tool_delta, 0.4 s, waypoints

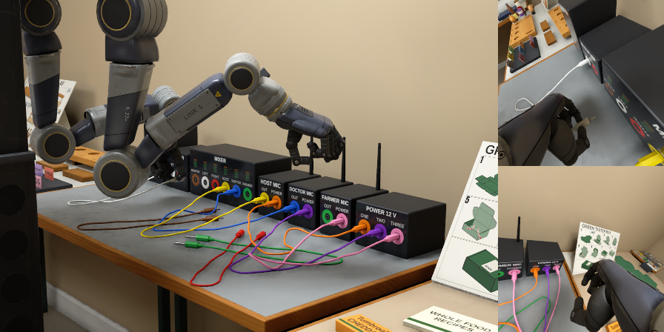R 134 293 1445, 16 97 19, 99 -15 -7, 12, tips 17 28 106, 17 66 107, 6 43 74, -10 40 66, -21 39 60. L -190 447 1974, 35 93 -9, 61 -30 -73, 0, tips 18 -36 106, 19 -57 108, 7 -45 63, -10 -43 56, -22 -42 51. Base. Camera 504, 0 20 98, 100 0 0

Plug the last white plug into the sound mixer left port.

R500500500500500500501t500500500i500500500m500500500r500500499l499500499 L519498513500499502499t502478484i505523482m500500500r500500500l500500500 B500500500
